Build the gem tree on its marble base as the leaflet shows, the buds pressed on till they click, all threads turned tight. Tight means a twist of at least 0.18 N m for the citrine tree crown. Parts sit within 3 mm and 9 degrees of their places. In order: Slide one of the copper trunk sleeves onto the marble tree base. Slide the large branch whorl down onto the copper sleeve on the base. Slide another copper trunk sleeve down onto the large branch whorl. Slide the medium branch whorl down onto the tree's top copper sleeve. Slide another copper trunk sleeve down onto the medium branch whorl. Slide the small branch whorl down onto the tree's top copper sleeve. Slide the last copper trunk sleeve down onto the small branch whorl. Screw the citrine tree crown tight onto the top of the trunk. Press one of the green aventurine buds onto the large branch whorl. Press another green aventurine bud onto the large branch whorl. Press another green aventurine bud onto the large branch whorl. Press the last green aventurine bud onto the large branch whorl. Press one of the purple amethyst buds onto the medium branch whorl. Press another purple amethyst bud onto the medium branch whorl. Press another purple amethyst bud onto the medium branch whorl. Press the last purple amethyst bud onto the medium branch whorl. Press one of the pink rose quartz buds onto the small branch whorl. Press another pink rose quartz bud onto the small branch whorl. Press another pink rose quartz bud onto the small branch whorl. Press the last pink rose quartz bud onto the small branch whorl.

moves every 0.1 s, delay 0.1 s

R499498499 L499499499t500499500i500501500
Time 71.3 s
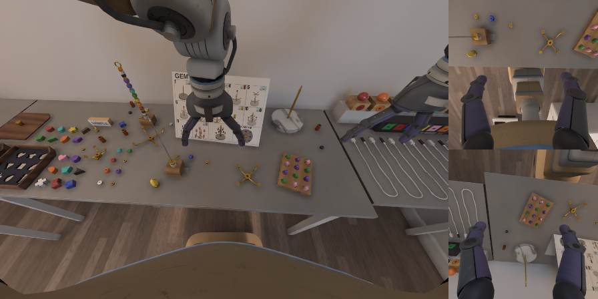C554 R593568308500600500400500500126t500426646i500574647e614485257 L492574309500600500600500500126t500575646i500426647e444485280 E500553

L499497499498498500500t500488500i500512500
L498495499496494499500i500512500
L497491499492487499500t500489500i500511500
L496485500487479498500t500493500i500511500
L495481500482472495500t500494500i500511500
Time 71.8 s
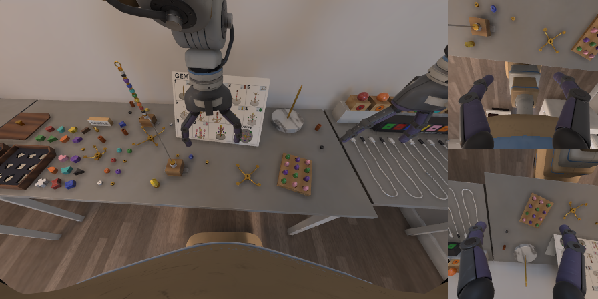C554 R593568308500600500400500500126t500426646i500574647e614485257 L491569309505599485597499524099t500559647i500443647e443487282 E500553

L493479500480468493500t500495500i500511500
L492477499479466490500t500494500i500511500
L492477498480465487500t500493500i500511500
L490477498482467484500t500492500i500511500
L489476499483468481500t500492500i500511500
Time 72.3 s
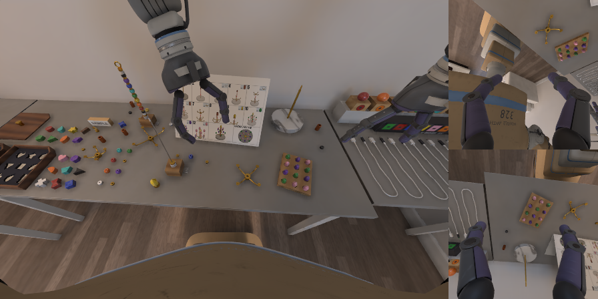C554 R593568308500600500400500500126t500426646i500574647e614485257 L489558309539585465568499573075t500550646i500458647e420496290 E500553

R499499498 L486471504484471477500t500492500i500512500
L483467510485477474500t500492500i500512500
L480462517485483470500t500493500i500511500
L477457522486487466500t500489500i500506500
L475454526487489462500t500488500i500504500
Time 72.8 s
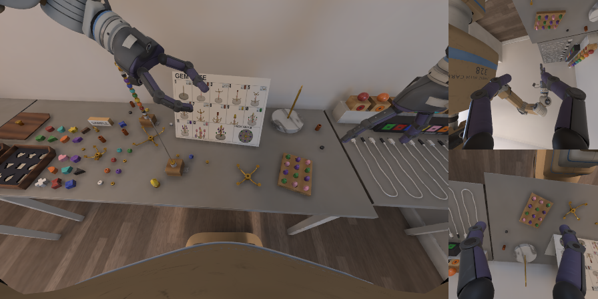C554 R593568308500600500400500500126t500426646i500574647e614485257 L481538316586542471532500595047t500537647i500473647e388521288 E500553

L475454526489490461500t500488500
L475455526491490461500t500496499i500509498
L477454526492490460500t500488496i500521493
L476458525495488462500t500498500i500499500
L472463523497484465500
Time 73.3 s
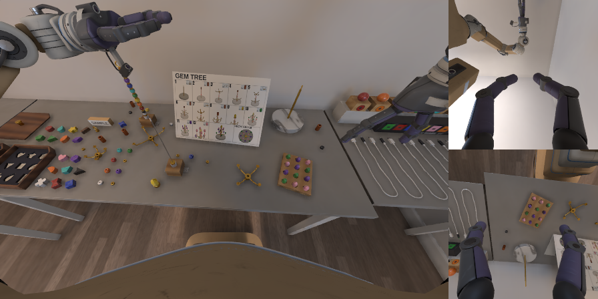C554 R593568308500600500400500500126t500426646i500574647e615485257 L466511333594468491509499600022t500523645i500484645e382551283 E500553

L464471520500478470500
L456480518502471475500i500495501
L451489516503466481500
L446494515505461485500
L446497514506460488500e491519471
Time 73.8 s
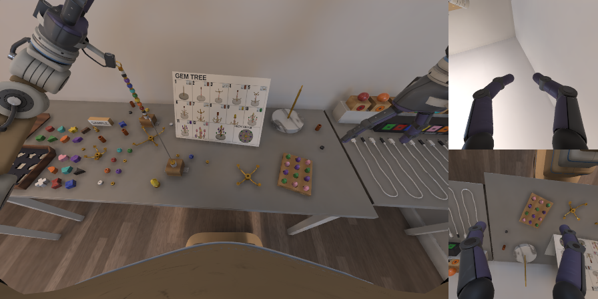C554 R593568308500600500400500500126t500426646i500574647e615485257 L440502344567436537451499587032t500525646i500476647e377570268 E500553

L447498515507460489500e499518480
L447500516508459491500e505518487
L448503516507458494500e510518494
L452510514503459497500
L455517512498459499500
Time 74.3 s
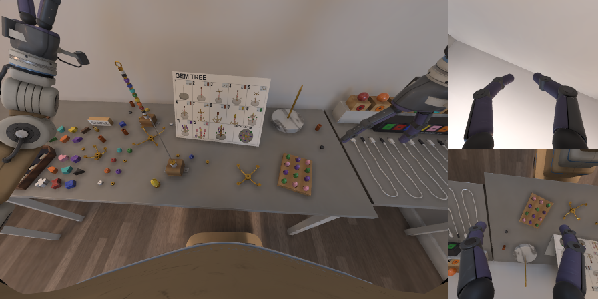C554 R593568308500600500400500500126t500426646i500574647e614485257 L413504352526426562407499537032t500525646i500476647e378578259 E500553

L457524510493458500500
L461529508489459499500
L462533509486458497500
L464534510486459495500
L467536510485463493500
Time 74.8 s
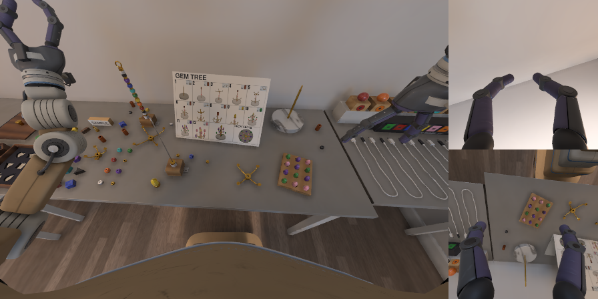C554 R593568308500600500400500500126t500426646i500574647e614485257 L387522359465442573410501457033t500525646i500476647e391589262 E500553

L471539509483470491500
L473544508480478487500
L476548506479487483500
L479550505478494481500
L479552505477497480500
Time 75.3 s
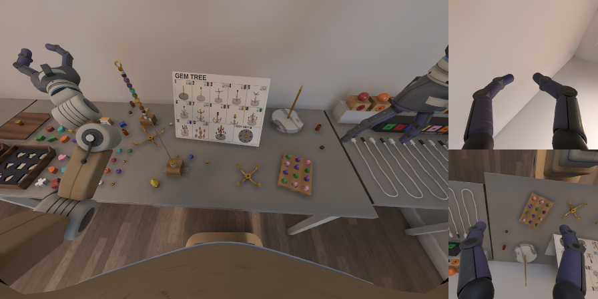C554 R593568308500600500400500500126t500426646i500574647e614485257 L371549362434485573426500433033t500525646i500476647e407593268 E500553

L479552505477499479500
L479551505478499479500
L478552505477499479500
L477552505477500479500
L477552505477500479500
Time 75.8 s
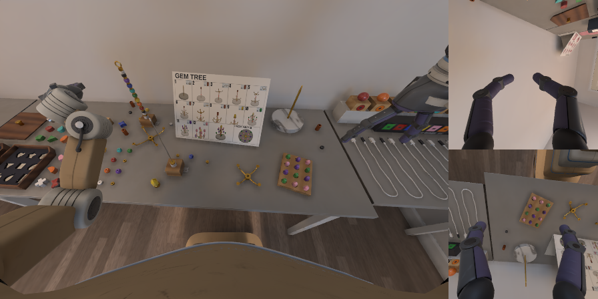C554 R593568308500600500400500500126t500426646i500574647e614485257 L360576365436535569427500432033t500525646i500476647e408589274 E500553

L477551504479500480500
L479549504481502483500
L482550503484504486500
L487549502489507490500
L491548500493510493500
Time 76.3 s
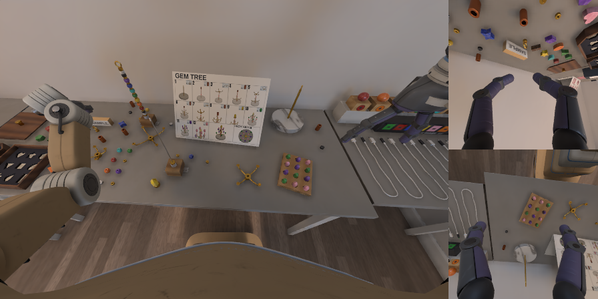C554 R593568308500600500400500500126t500426646i500574647e615485257 L350606367455571554423500436033t500525646i500476647e408583281 E500553

L493542499496511496500
L495537500497510498500
L496528500498508499500
L497518499499506500500
L499509498500503500500
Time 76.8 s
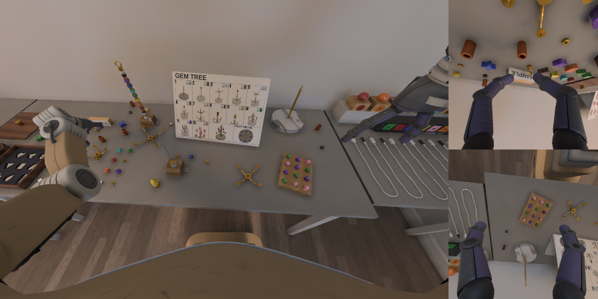C554 R593568308500600500400500500126t500426646i500574647e615485257 L348625368467577555414500449033t500525646i500476647e407583280 E500553

hold
hold
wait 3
L500497498
L500496498
hold
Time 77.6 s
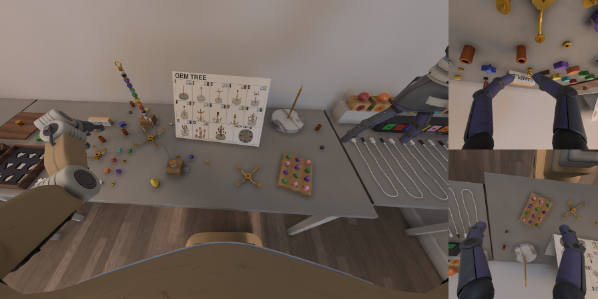C554 R593568308500600500400500500126t500426646i500574647e615485257 L348625367468576556413500450033t500525646i500476647e407583280 E500553

hold
L501502499e502497504
L501507499
L502513498
L501517498
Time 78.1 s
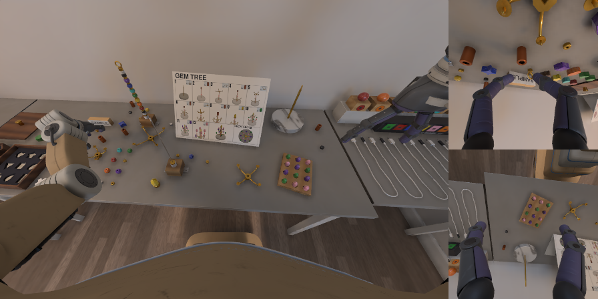C554 R593568308500600500400500500126t500426646i500574647e614485257 L348627368468576556413500450033t500525646i500476647e408583280 E500553

L501518498
L501516499
L501512499
L500506498
hold
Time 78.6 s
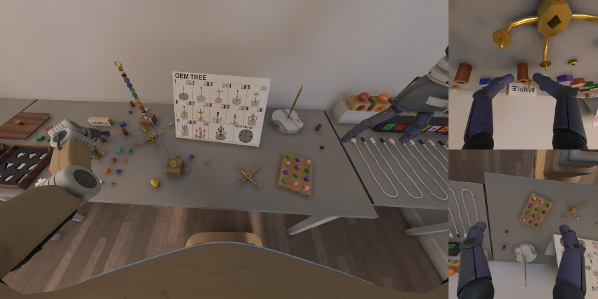C554 R593568308500600500400500500126t500426646i500574647e615485257 L348637367468576556413500450033t500525646i500476647e407583280 E500553

hold
L501498499
hold
Lt500494500i500505500
L500499500
L501499501t500494500i500505500
Lt500494500i500505500
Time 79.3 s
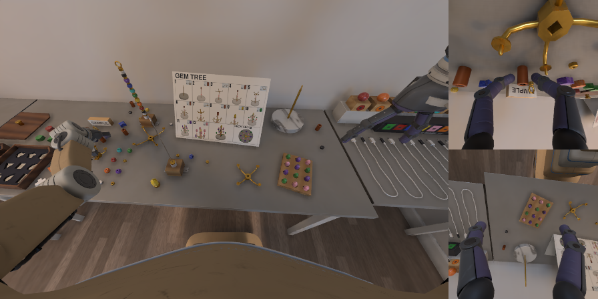C554 R593568308500600500400500500126t500426646i500574647e615485257 L348637368468576556413500450022t500519646i500480647e407583280 E500553

L501499499t500494500i500505500
Lt500494500i500505500
Lt500498499i500501499
Lt500496498i500506498
Lt500493496i500512495
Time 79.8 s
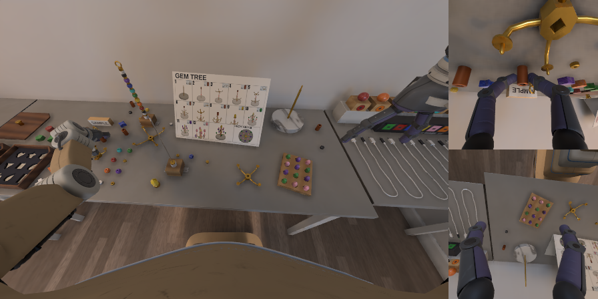C554 R593568308500600500400500500126t500426646i500574647e614485257 L349637368468576556413500450016t500515647i500482647e407583280 E500553

Lt500492497
Li500512495
Li500512496
hold
L500497499
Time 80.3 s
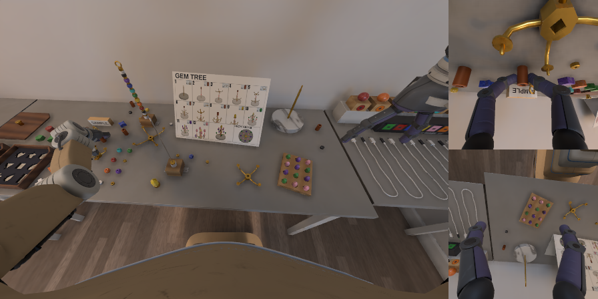C554 R593568308500600500400500500126t500426646i500574647e615485257 L349637368468576556413500450014t500514646i500484646e407583280 E500553

L500495499
L500492499
L501488498
L501485498
L501486499
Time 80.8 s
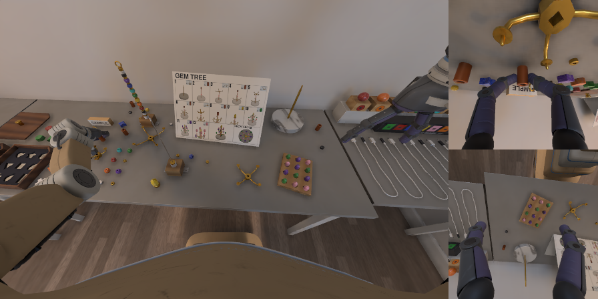C554 R593568308500600500400500500126t500426646i500574647e615485257 L349633368468576556413500450014t500514646i500484646e408583280 E500553

L500490499
L500494499
hold
hold
L500492498504502502500
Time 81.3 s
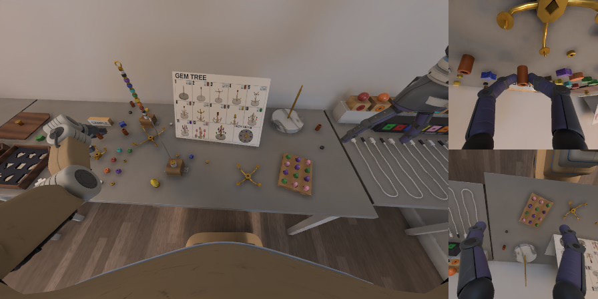C554 R593568308500600500400500500126t500426646i500574647e615485257 L349631368468576556413500450014t500514646i500484646e408583280 E500553

L501485498509505505500
L502474498516508508500
L501464497523511511500e521518486
L497456495530513513500e516514488
L494452493535513513500
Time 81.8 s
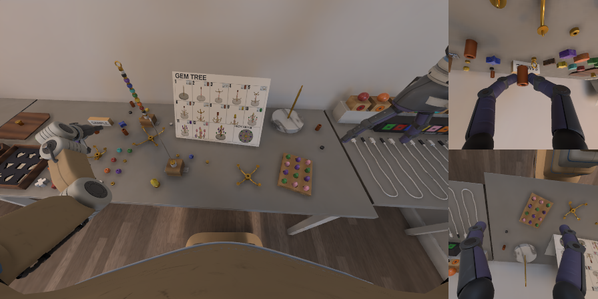C554 R593568308500600500400500500126t500426646i500574647e614485257 L349618368468553578407500462014t500514646i500484646e416592273 E500553

L489453490535512511500
L485455487533510509500
L481459484530507507500
L481467485524504505500
L485475488518502503500
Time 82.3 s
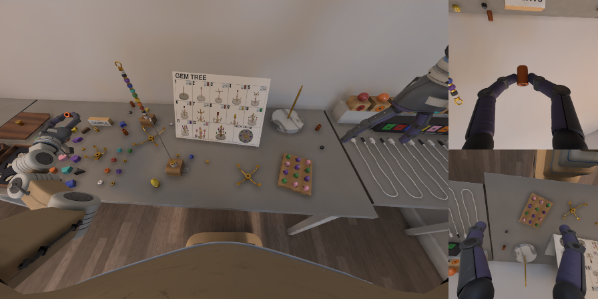C554 R593568308500600500400500500126t500426646i500574647e615485257 L341594363478496598402500478014t500514646i500484646e402592267 E500553

L491484492511501502500
L496491495
hold
L501498499501500500500
L501498499
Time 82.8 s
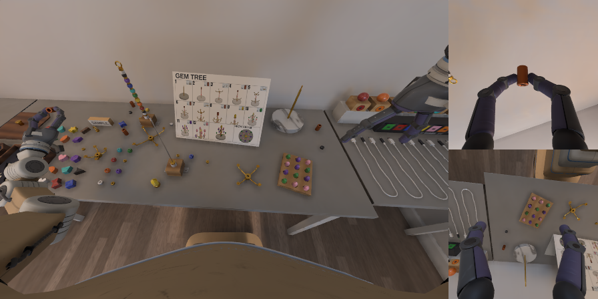C554 R593568308500600500400500500126t500426646i500574647e615485257 L338589360480482596402500480014t500514646i500484646e398590266 E500553

hold
L500498499499499500500
L498496499497496499500e512501509
L495493499495491499500
L493488498491483497500
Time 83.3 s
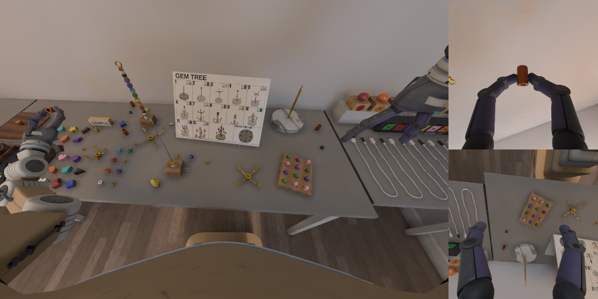C554 R593568308500600500400500500126t500426646i500574647e615485257 L337588360476485596403500475014t500514646i500484646e403591269 E500553

L491483496487475495500
L493478491486472493500e561489532
L495476487487472491500e557476535
L498476486487471489500
L502477486488471487500
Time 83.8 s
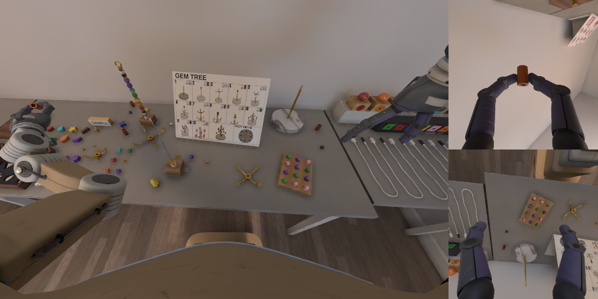C554 R593568308500600500400500500126t500426646i500574647e614485257 L331580356436511576424500435014t500514646i500484646e431584284 E500553

L504478485489470485500
L506480485490467484500e513436536
L508481485491462482500e502423535
L509484487493463483500e486425526
L507485487495465486500e472424518
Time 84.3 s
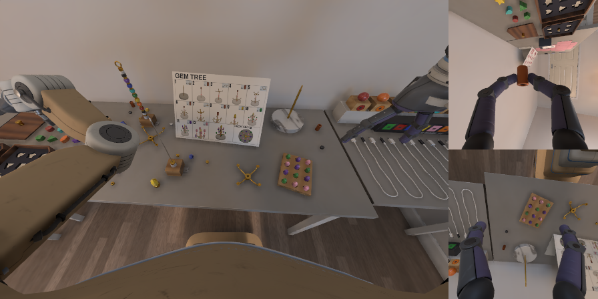C554 R593568308500600500400500500126t500426646i500574647e614485257 L334570346413545518481502402014t500514646i500484646e435552300 E500553

L505487487497468487500e456421508
L508486489499475488500e448429497
L510484489501479488500e443441488
L512483488503482488500e451458484
L516481485505488486500e473468487
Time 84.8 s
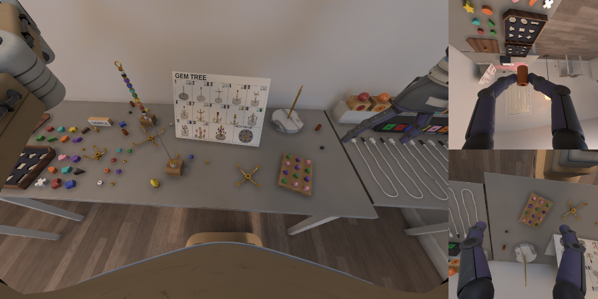C554 R593568307500600500400500500126t500426646i500574647e615485257 L339564340426564479527500404014t500514646i500484646e412519298 E500553

L518483482505493486500e493473491
L515488484503498489500e503481496
L511492488502501493500
L506496492501501496500
hold
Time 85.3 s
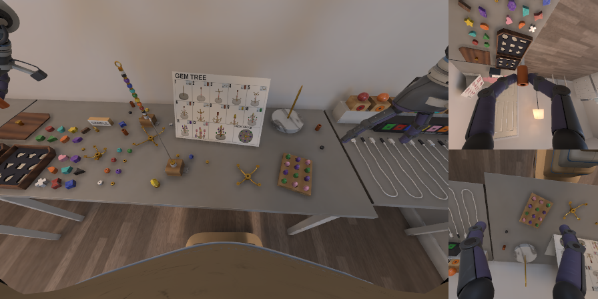C554 R593568308500600500400500500126t500426646i500574647e614485257 L345559335438576480531500405014t500514646i500484646e413509296 E500553

hold
hold
hold
hold
L501499497
L501500496
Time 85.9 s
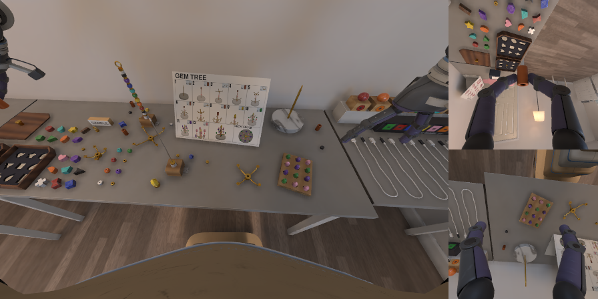C554 R593568308500600500400500500126t500426646i500574647e615485257 L346559334439577480531500405014t500514646i500484646e413509296 E500553

hold
hold
hold
B500499497
B500498487
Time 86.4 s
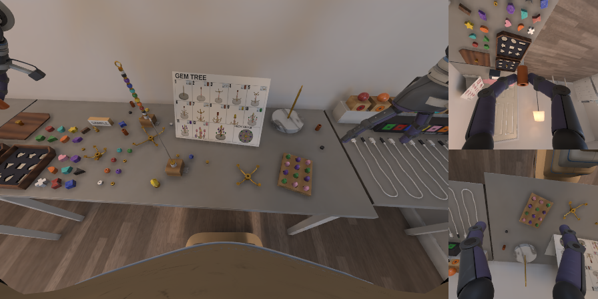C554 R593568308500600500400500500126t500426646i500574647e615485257 L346559334439577480531500405014t500514646i500484646e413510296 E500553

B500497475
B500495463
B500493452
B500491442
B499490436
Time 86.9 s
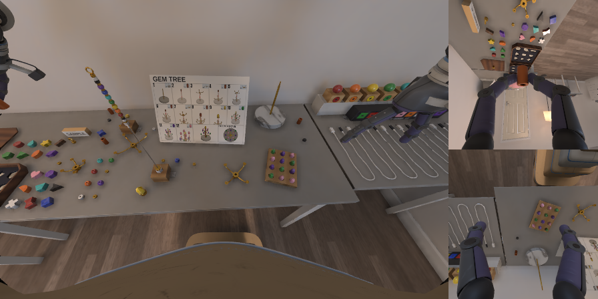C554 R593568307500600500400500500126t500426646i500574647e613485260 L346559334439577480531500405014t500514646i500484646e411509294 E500553

B499489429
B499489425
B499489422
B499489424
B500489427
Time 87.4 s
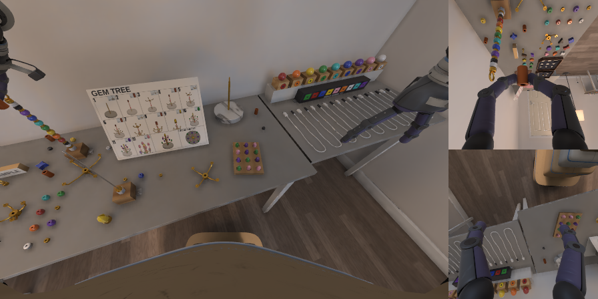C554 R593568307500600500400500500126t500426646i500574647e615485257 L346559334439577480531500405014t500514646i500484646e414509296 E500553

B500490434
B499491440
B499493449
B500494458
B500496470
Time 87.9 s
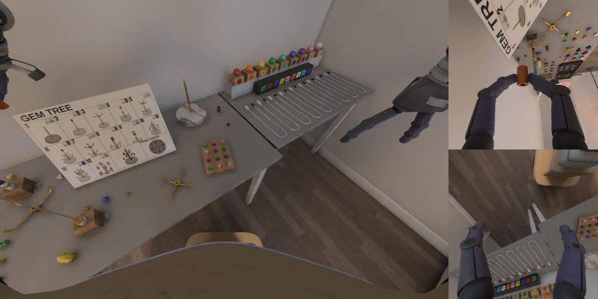C554 R593568307500600500400500500126t500426646i500574647e614485257 L346559334439577480531500405014t500514646i500484646e413510296 E500553

B500497483
B500499492
B501499490
B502498480
B503496467
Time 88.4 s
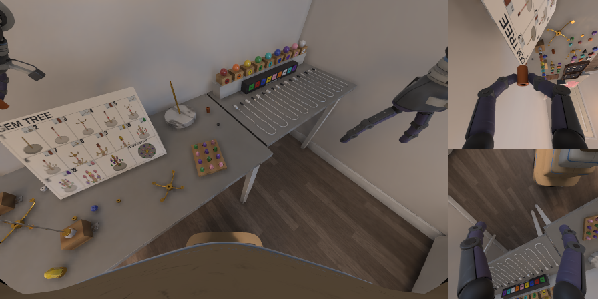C554 R593568308500600500400500500126t500426646i500574647e615485257 L346559334439577480531500405014t500514646i500484646e414510296 E500553

B504495455
B505493445
B506492438
B506492430
B506492427
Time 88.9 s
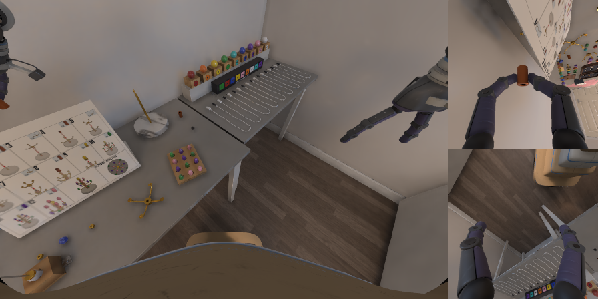C554 R593568308500600500400500500126t500426646i500574647e615485257 L346559334439577480531500405014t500514646i500484646e413509296 E500553

B507491424
B507490424
B506491427
B506491430
B506492437
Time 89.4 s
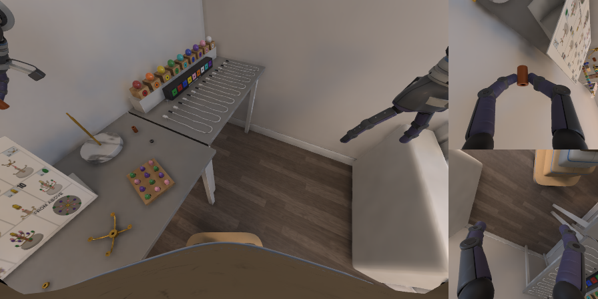C554 R593568307500600500400500500126t500426646i500574647e613485259 L346559334439577480531500405014t500514646i500484646e411509294 E500553

B505494447
B504495456
B503496469
B502498481
hold
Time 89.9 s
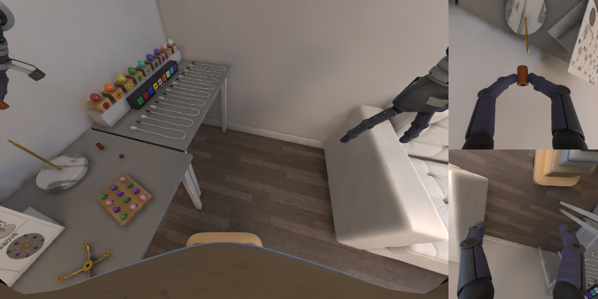C554 R593568307500600500400500500126t500426646i500574647e614485257 L346559334439577480531500405014t500514646i500484646e413509296 E500553

hold
hold
hold
hold
L497502496
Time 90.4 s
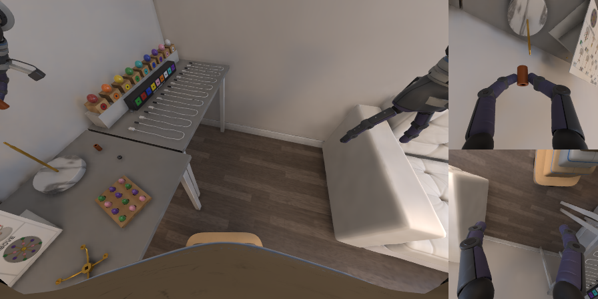C554 R593568308500600500400500500126t500426646i500574647e615485257 L346559334439577480531500405014t500514646i500484646e414510296 E500553

L491506494
L484512492
L478518489
L474525484500499500500
L474528480500498501500
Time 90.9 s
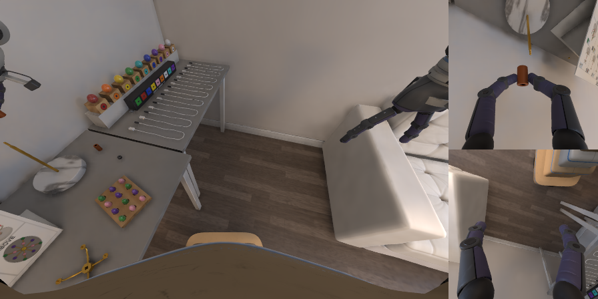C554 R593568308500600500400500500126t500426646i500574647e615485257 L335569329440577479532500405014t500514646i500484646e410516297 E500553

L478527478
L483522479
L490515484500501500500
L495509488500502500500
L499503493
